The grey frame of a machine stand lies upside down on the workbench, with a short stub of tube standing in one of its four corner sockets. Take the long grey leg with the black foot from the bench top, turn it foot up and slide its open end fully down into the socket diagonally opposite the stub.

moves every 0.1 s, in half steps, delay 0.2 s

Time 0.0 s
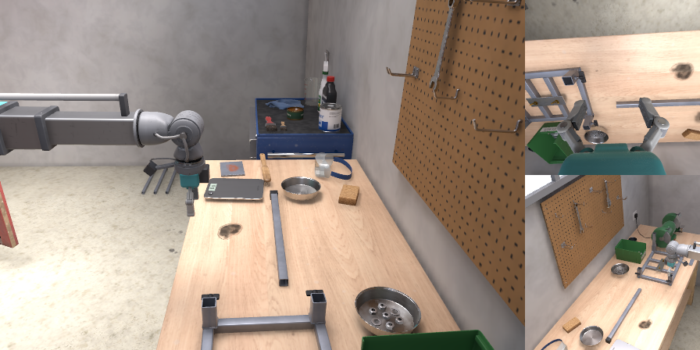C525 R462620464500600500496500600070e437571464

hold
R505500509499506498500
R516500520497514497500
R527500535497522497500
R536500546496530495500
R543500553494534494500
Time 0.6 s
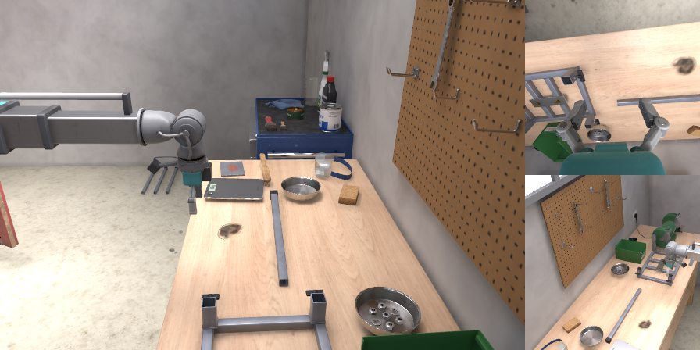C525 R464620467502600499504501600070e438571466

R543498555494536494500
R543498555495536493500
R541498553495536493500
R541498553494536494500
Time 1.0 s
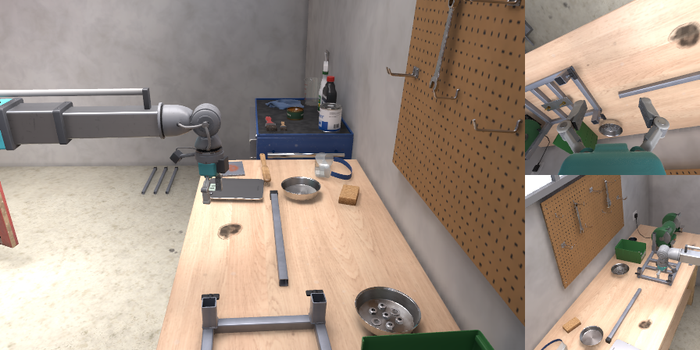C525 R474620479505600493530505595070e445571477

R541498555494536494500
R543498555493534492500
R543498553495534491500
R541496553495536493500
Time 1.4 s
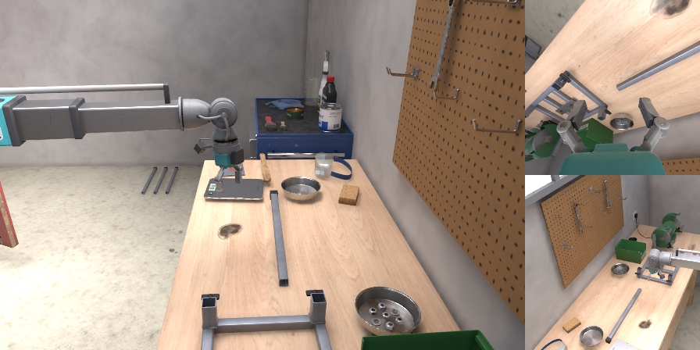C525 R483620491507599487555507583070e454571491

R541498553494536494500
R541498555494536494500
R541496553495534493500
R543496553495534493500
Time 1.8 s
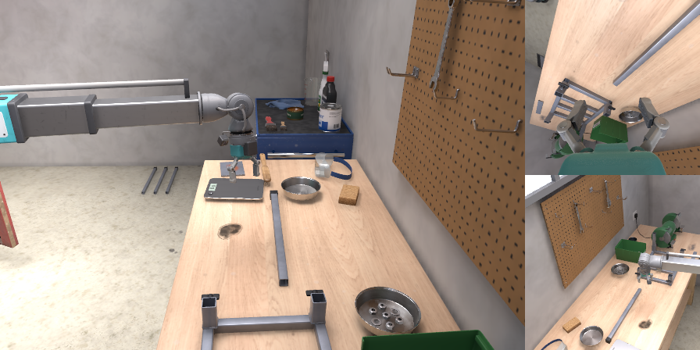C525 R492619502508598480575508565070e463571504

R543496553494536494500
R541496555494536494500
R541496553495536493500
R541496553495536493500
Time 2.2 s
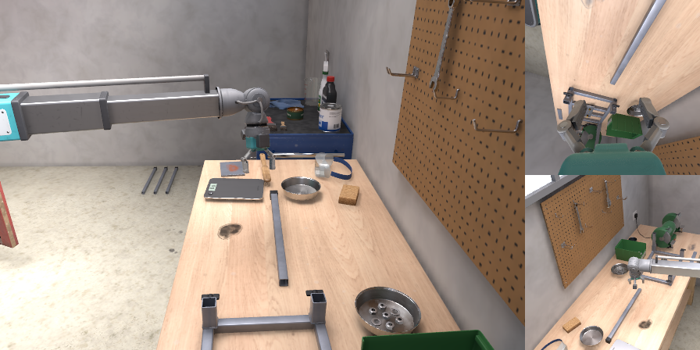C525 R502618514506596474590506542070e474571518

R541496553494534494500
R537496548494530494500
R530496540495526493500
R521498529499520496500
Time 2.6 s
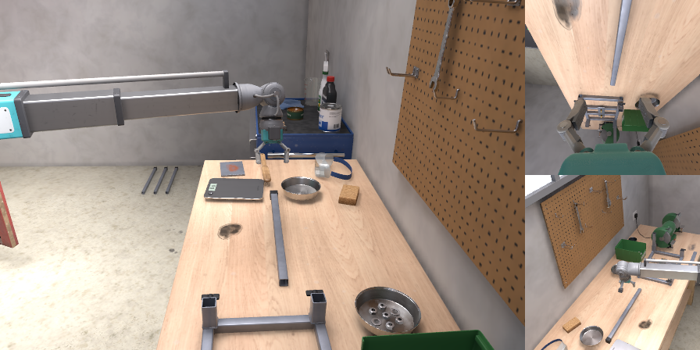C525 R511618526503595468599503517070e485571531

R515498518499512498500
R508498510499506498500
hold
R500498500500500500500
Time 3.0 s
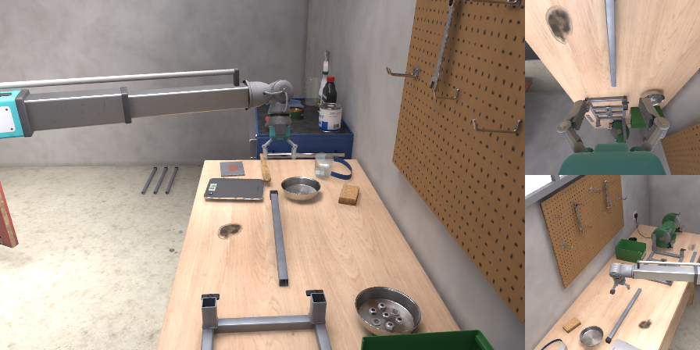C525 R516617532501594466600500504070e491571539

R500500500
hold
R500502500
R500510500e500512500
R500522500e500524500
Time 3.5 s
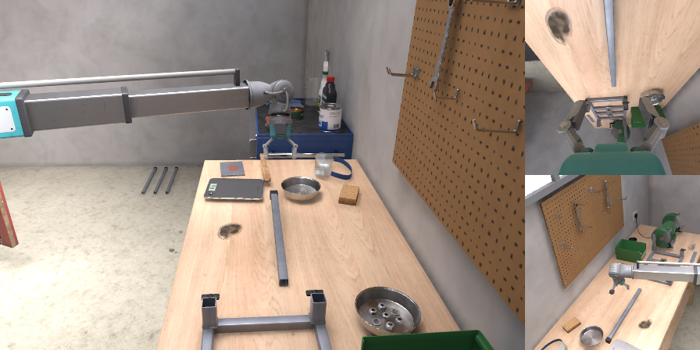C525 R516617532501594466600500503070e492571539

R500534500e500534500
R500544500e499540498
R500554500e499544496
R500556500e499544496
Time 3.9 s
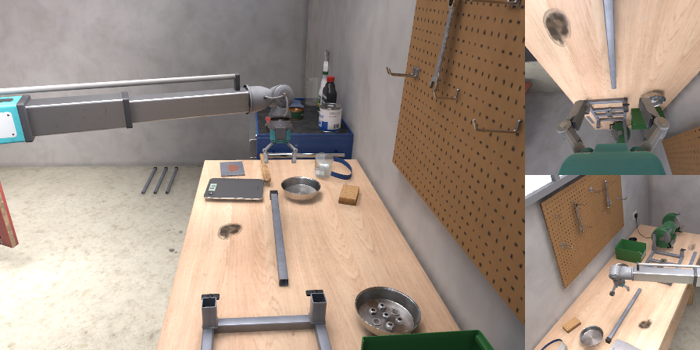C525 R516622532501594466600500503070e492576539

R498554501e499544498
R498552501e500544500
R500554500e500542500
R500554500e502544499
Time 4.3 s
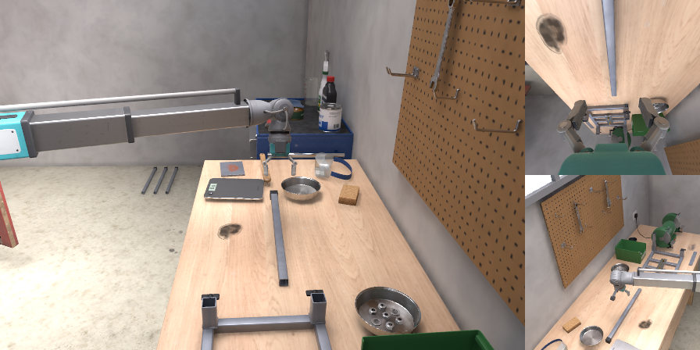C525 R516632532501594467600500503070e492586539

R500556500e499542498
R500554500e500544500
R499554498e500544500
R500552500e500544500
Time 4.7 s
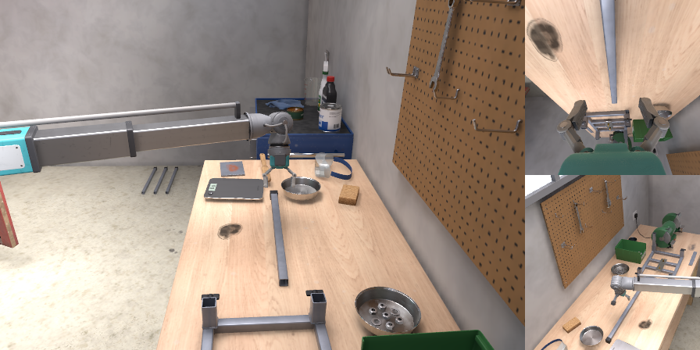C525 R516642532501595467600500503070e492596539

R500554500e500544500
R500554500e500544500
R500554500e500544500
R498552501e500542500
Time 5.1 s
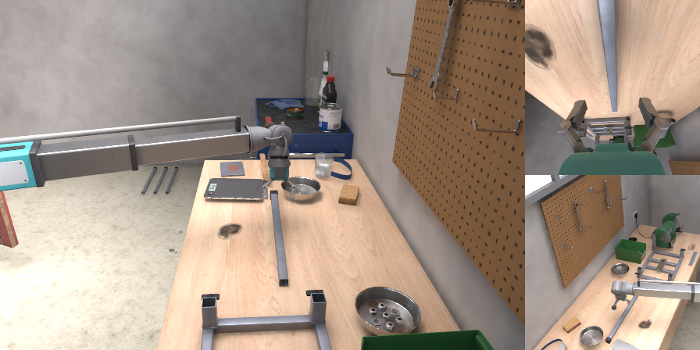C525 R516652532501594467600500503070e492606539

R498544501e499542503
R500534500e499536504
R500518500e501520502
hold
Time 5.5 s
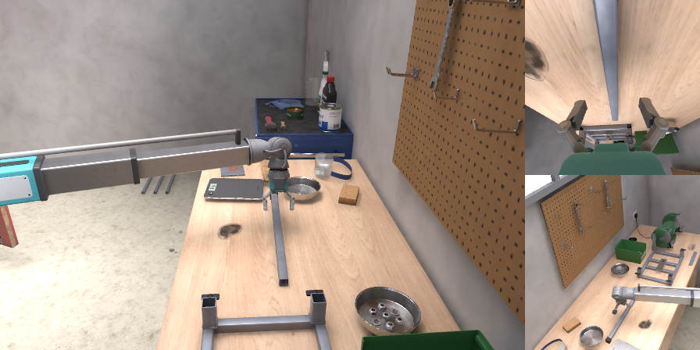C525 R516662532501594467600500503070e491616539

hold
hold
hold
R500502500
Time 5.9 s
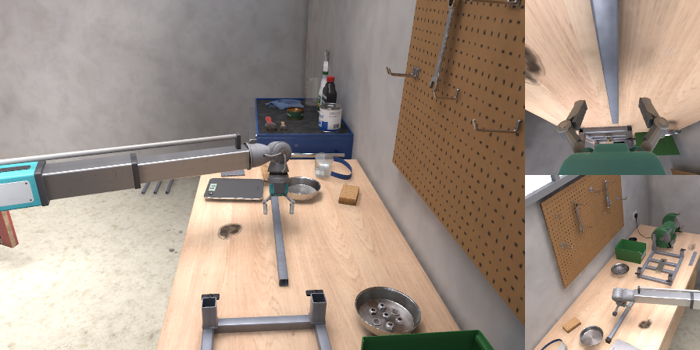C525 R516664532501594466600500503070e491618539

R500516500e500516500
R500532500e500534500
R500546500e501542497
R500550500e501544497
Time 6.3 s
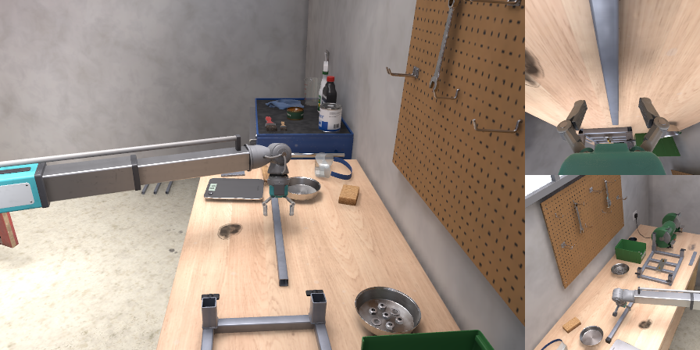C525 R516667532501594466600500503070e491620539

R500548500e500544500
R500536500e501538502
R500518500e501520502
hold
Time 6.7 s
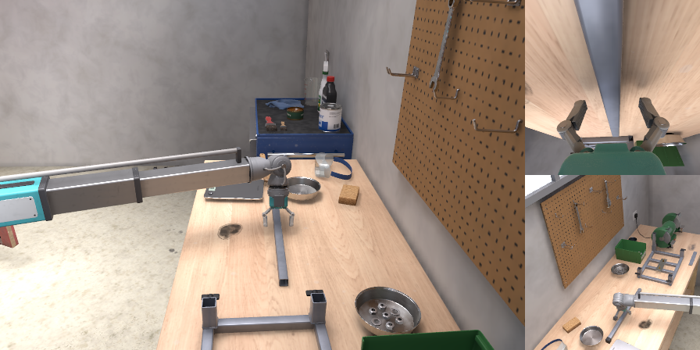C525 R516677532501594466600500503070e492629539

hold
hold
hold
R500500500500500500460
R500500500500500500460
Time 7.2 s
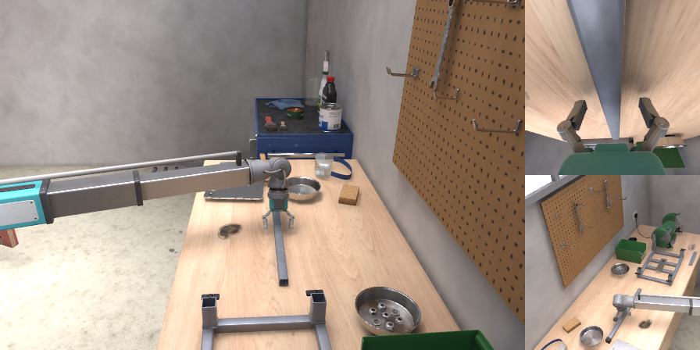C525 R516678532501594466600500503070e492632539

R500500500500500500460
R500500500500500500460
R500500500500500500460
R500500500500500500460
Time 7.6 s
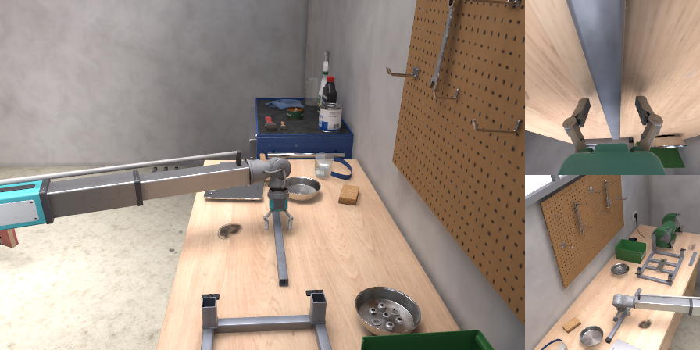C525 R516678532501594466600500503058e492632539

R500500500500500500460
hold
R500500500
hold
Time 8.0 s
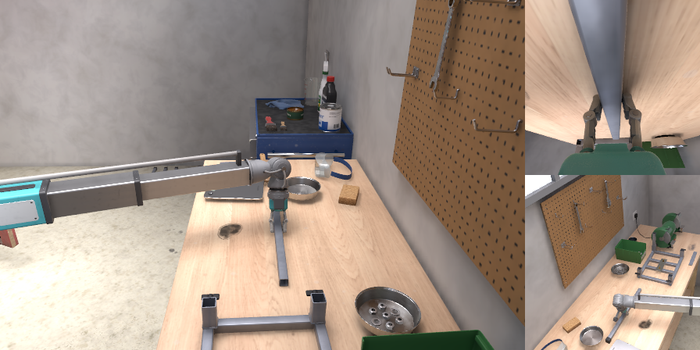C525 R516678532501594466600500503025e492632539

hold
hold
R500498500
R500492500
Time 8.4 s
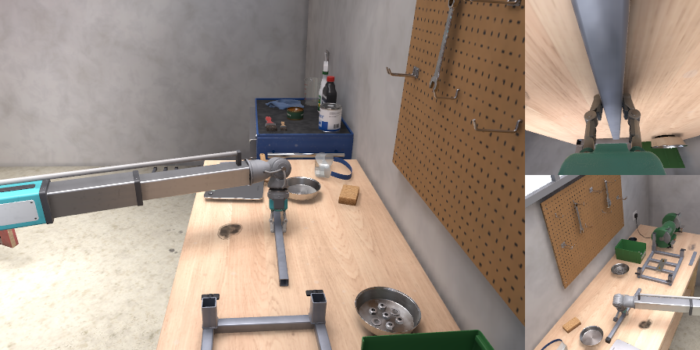C525 R516678532501594466600500503025e492632539

R500482500e500484500
R497470499e500474500
R497462499e501464502
R498450501e499460504
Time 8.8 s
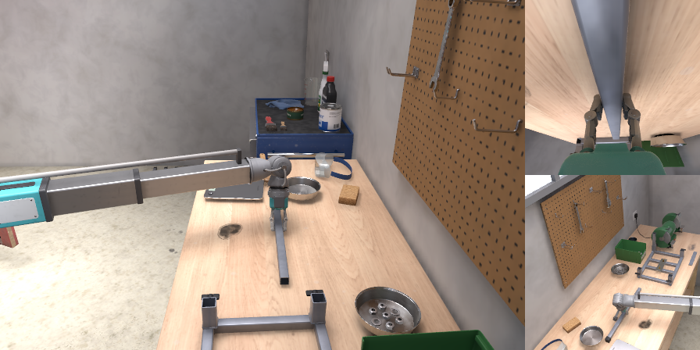C525 R516676532501594466600500503025e492630539

R498442501e501456508
R498436501e501456508
R500438500e502456506
R500438500e501456504
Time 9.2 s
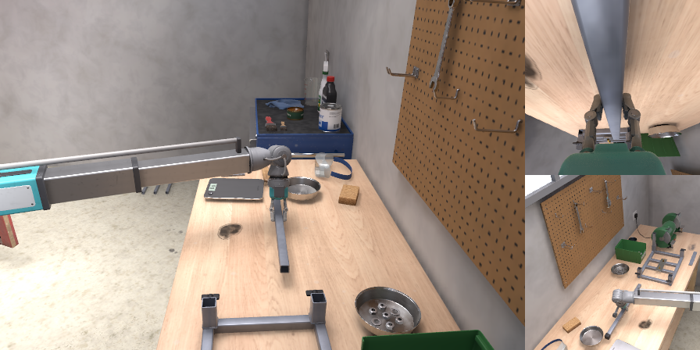C525 R516666532501594465600500503025e491621540

R498440501e501456502
R498440501e501458502
R498440501e501456502
R498438501e499458503
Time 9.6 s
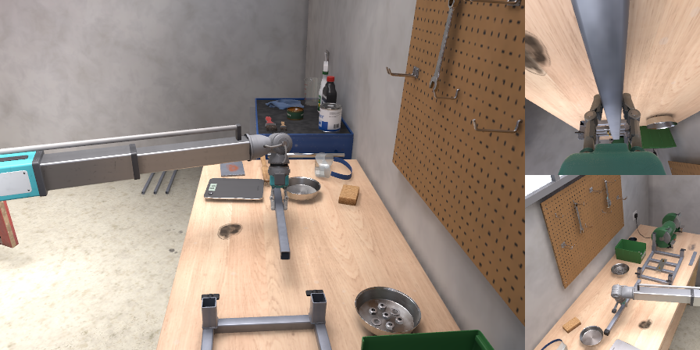C525 R516656532501593464600500503025e492611540

R498438501e499456503
R498438501e501456502
R497438499e501456502
R497438499e501456502
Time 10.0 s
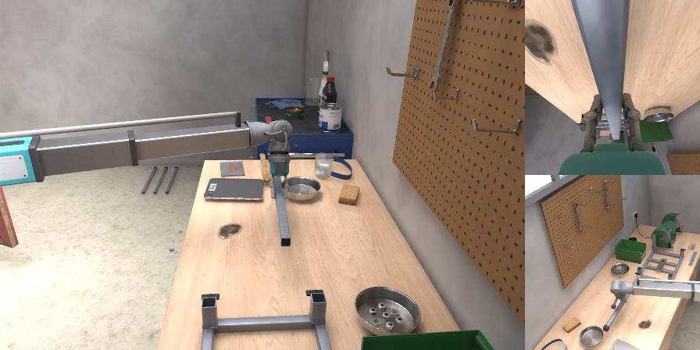C525 R516646532501593464600500503025e492601540

R500440500e501456502
R500442500e501456502
R498440501e501456502
R498438501e499456503
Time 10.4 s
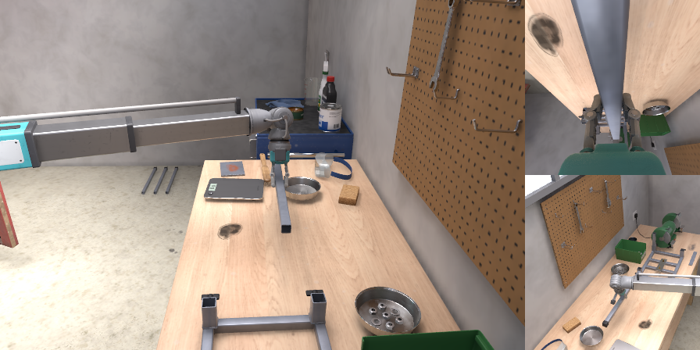C525 R516636532501593464600500503025e492591540

R498440501e501456502
R497440499e501456502
R497440499e501456502
R498440501e501456502
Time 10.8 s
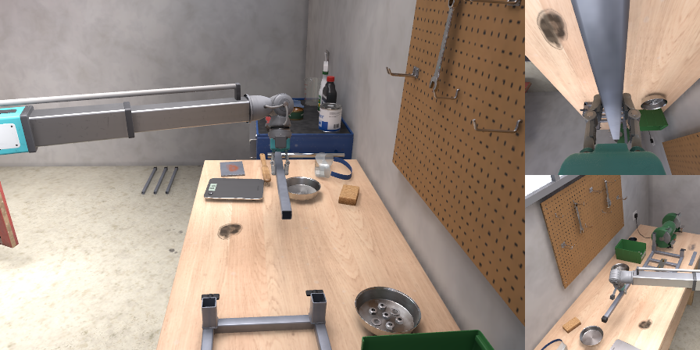C525 R516626532501593464600500503025e492581540

R498444501e501456502
R498452501e501456497
R500462500e501466497
R500474500e501480497
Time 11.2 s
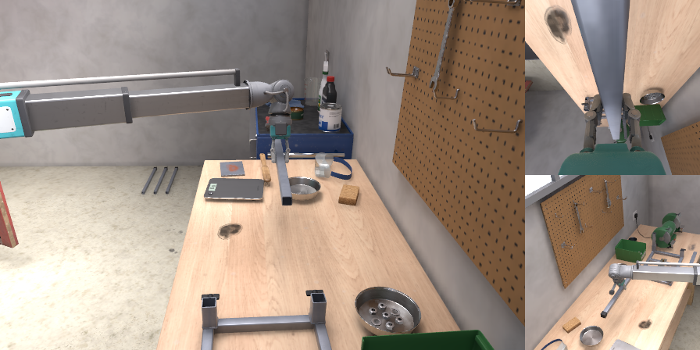C525 R516616532501594465600500503025e491571540

Re500496500
hold
hold
hold
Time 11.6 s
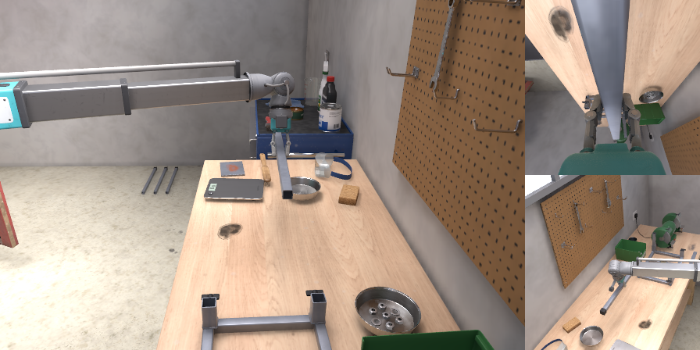C525 R516612532501594466600500503025e492566539

R490500484504506494500
R484502468511510490500
R478504451516516486500
R474504441519520482500
R471504438520520480500
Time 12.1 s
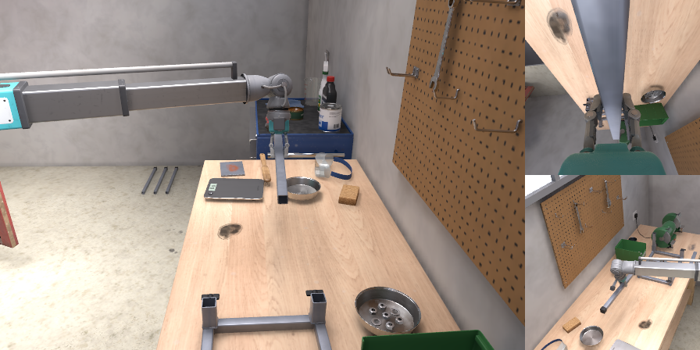C525 R514613529503595470600496499025e489566534

R470500436520520480500
R470498436522520479500
R473496437522520479500
R473494437520520480500
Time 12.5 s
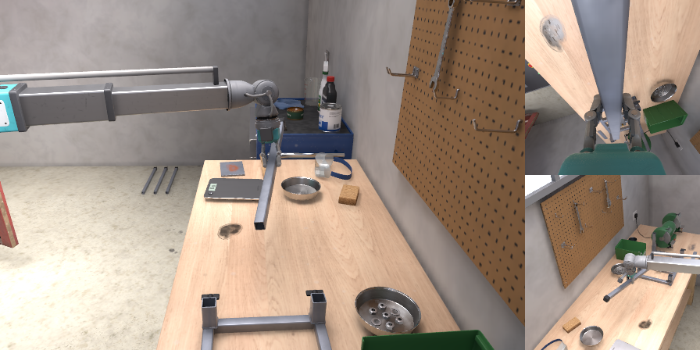C525 R509614515514598484597484482025e478566516

R472490436520520480500
R472488436520520480500
R470488436520520480500
R473486437520520480500
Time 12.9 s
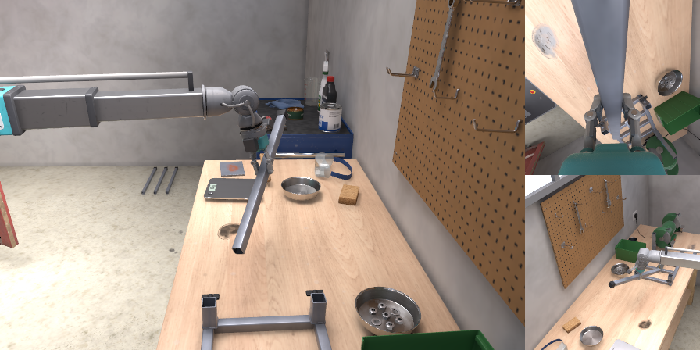C525 R503613501528596498589474463025e465566497

R473484437520520480500
R473480437520520480500
R472478436520522480500
R470478436521522482500
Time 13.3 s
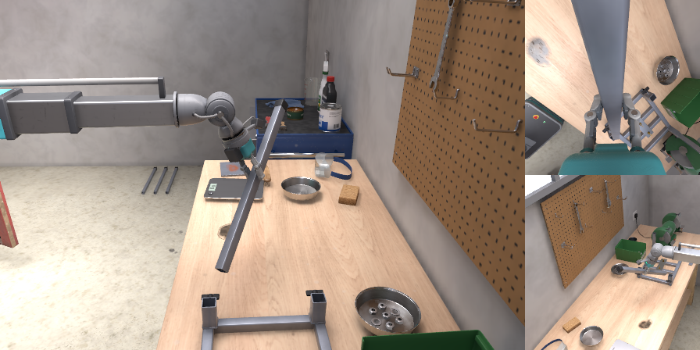C525 R497610488543590508578468445025e451566481

R471476438521520482500
R473472437520520480500
R472470436520520480500
R472470436520520480500
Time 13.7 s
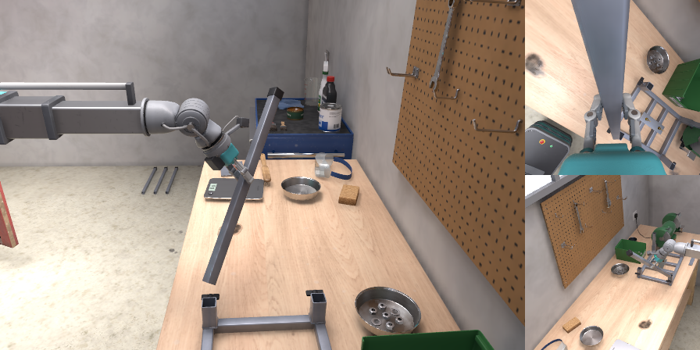C525 R491606474557581515562469428025e438566466

R472470436520522480500
R472470436522522479500
R473468437522520479500
R472466436520520480500
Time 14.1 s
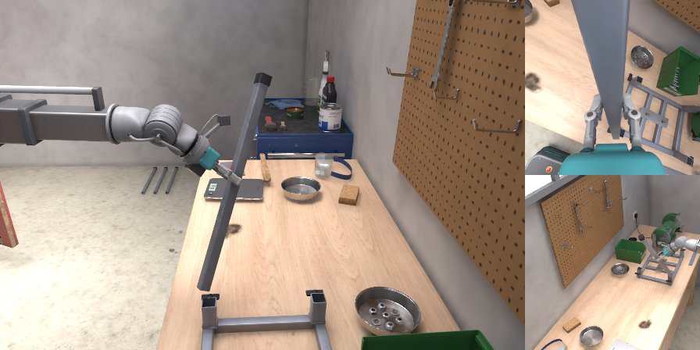C525 R486599459571568517545474415025e426566453

R472466436520522480500
R470464436520522480500
R473466437520520480500
R475468443517518483500
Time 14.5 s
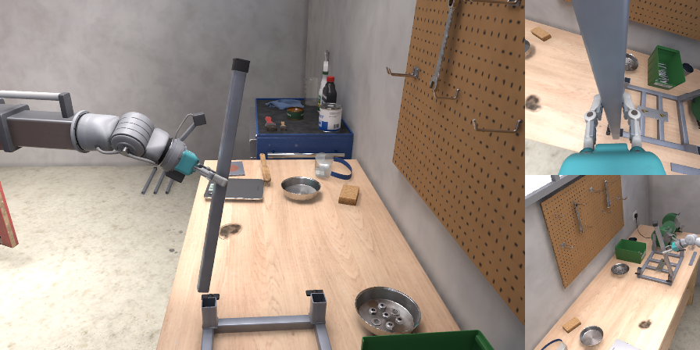C525 R480592445583553515527484405025e414566442

R478474452514516486500
R483478466511512490500
R488484472509508490500
R491488482506506494500
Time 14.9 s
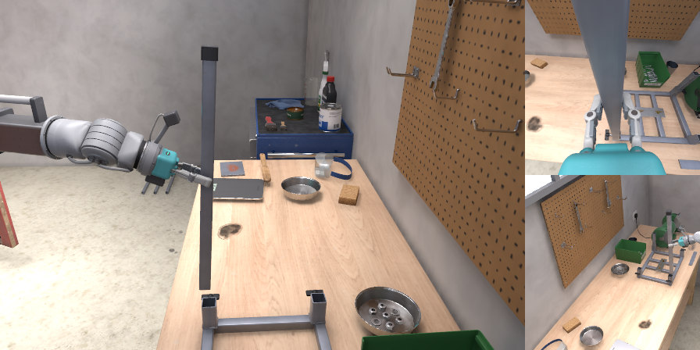C525 R474586433591540509512495401025e405566434

R494492489503504497500
R496494495501502497500
hold
hold
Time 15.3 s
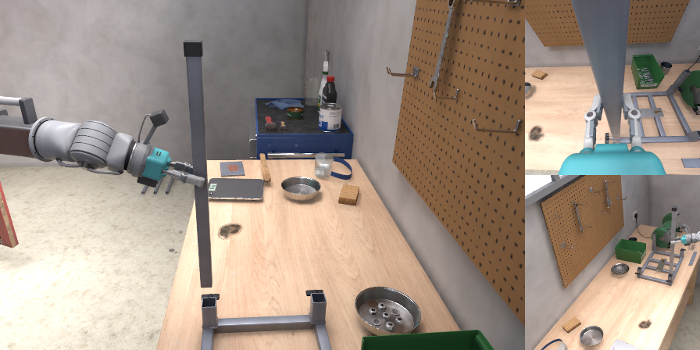C525 R473583428593535507507500400025e403566431

hold
R498504501e498508501
R498516501e498522501
R498532501e500534500
R498542501e500542500
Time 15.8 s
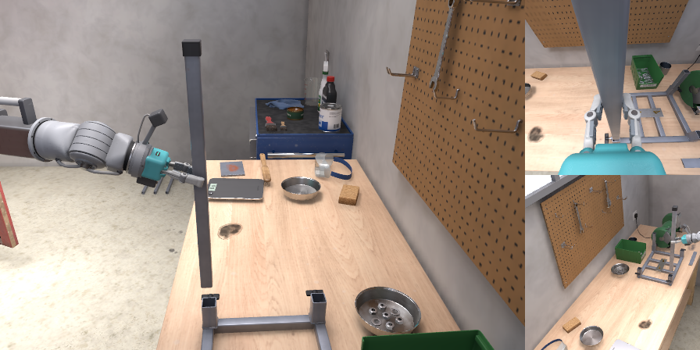C525 R473583428594535506507500400025e402567431

R497542499e500544500
R497530499e498534501
R498514501e500518500
hold
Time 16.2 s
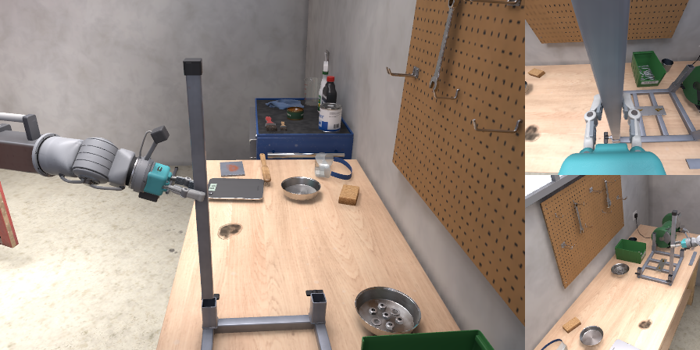C525 R473592428594534506507500400025e402575431

hold
hold
R500498500
hold
hold
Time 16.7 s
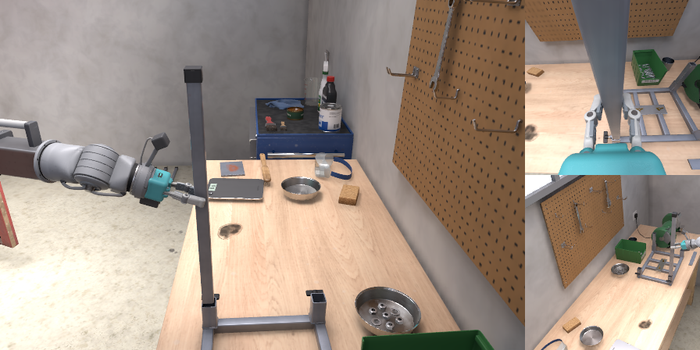C525 R473594428594534506507500400025e402577431

hold
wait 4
R498502501
R498514501e498518501
R498530501e498532501
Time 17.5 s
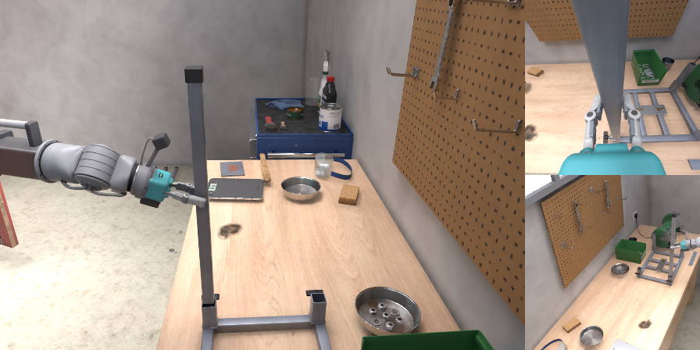C525 R473594428594535506507500400025e403577431

R498546501e500540500
R498554501e502544499
R498552501e502544499
R497548499e500544500
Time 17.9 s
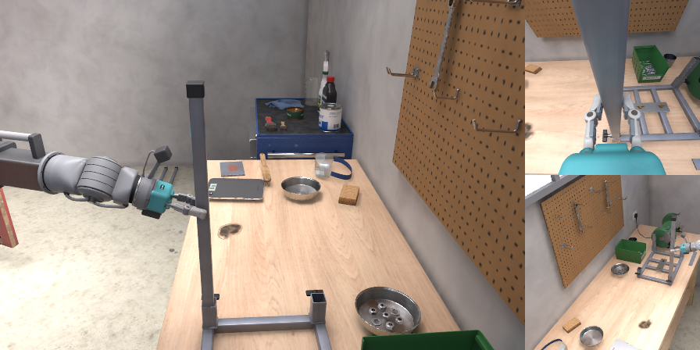C525 R473602428593535506507500400025e403583431

R497540499e498544501
R498524501e496534501
Re498514501
hold
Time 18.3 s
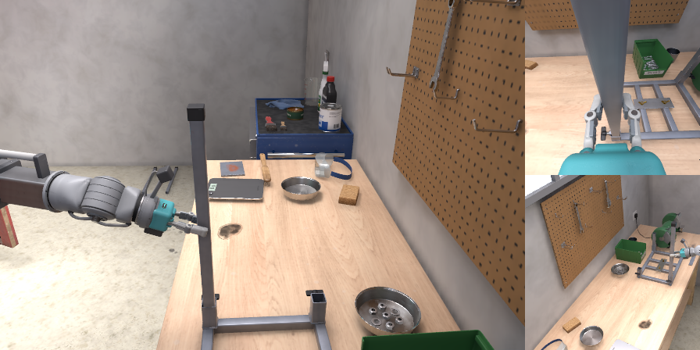C525 R473611428594534506506500400025e403593431

hold
hold
R500506500501500502540
R500506500501500502540
R501506502501498502540
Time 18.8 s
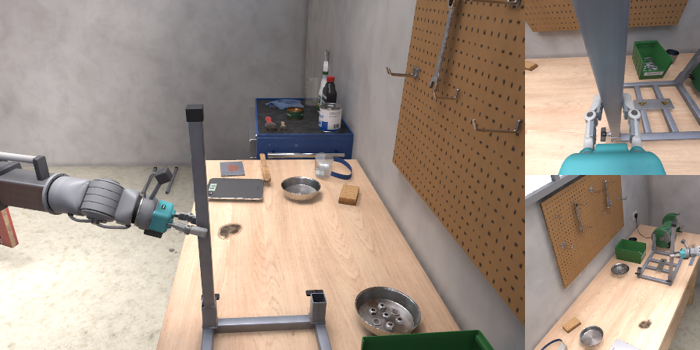C525 R473611428594533506507500400025e402595431

R503506501499498504540
R503506501499500504540
R501500502500500500540
R498500501500500500536
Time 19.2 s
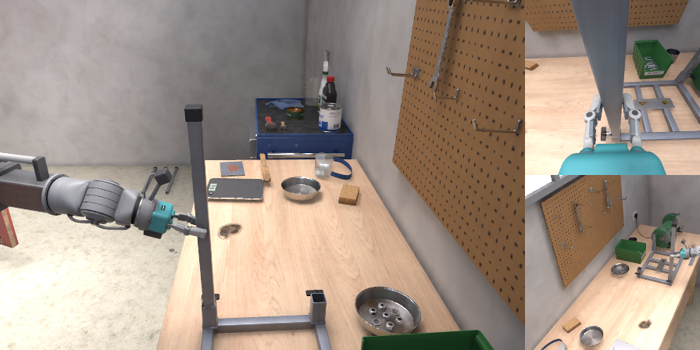C525 R473612428594534506507500400028e402595431

hold
R500500500
hold
hold
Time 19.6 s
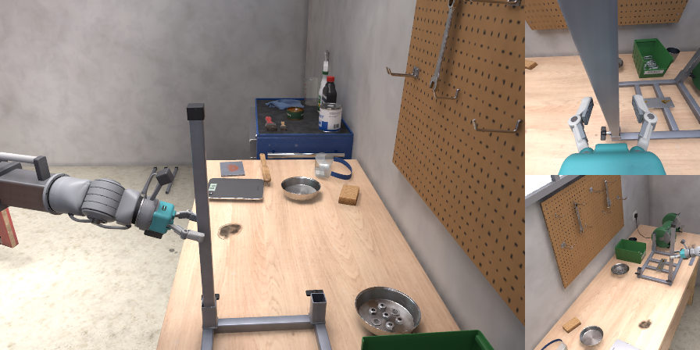C525 R473612428594535506506500400059e403595431

hold
R496500499
R478500499
R458500496
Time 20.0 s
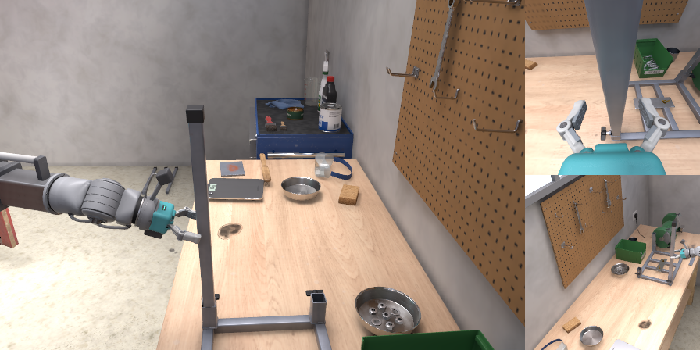C525 R473612428594535506507500400070e403595431

R432498495
R414500493
R409500495
R415500495
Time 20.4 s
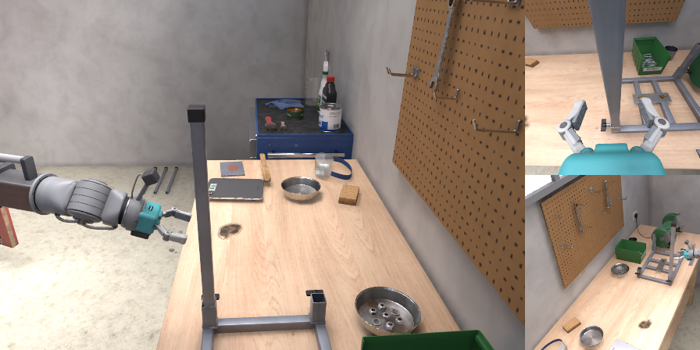C525 R464612427594535506506500400070e394595431

R434500494
R454500496
R478500497
R494500500
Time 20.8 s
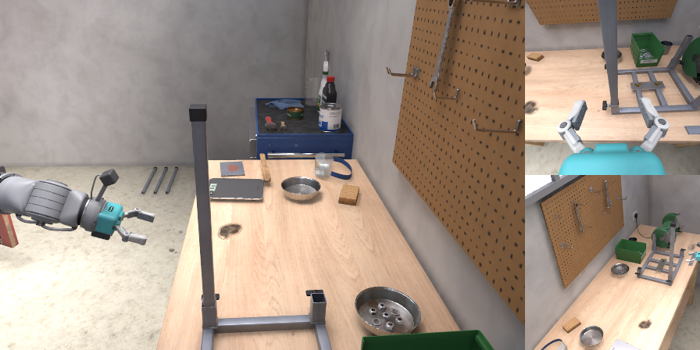C525 R446612426594534506507500400070e376595431

hold
hold
hold
hold
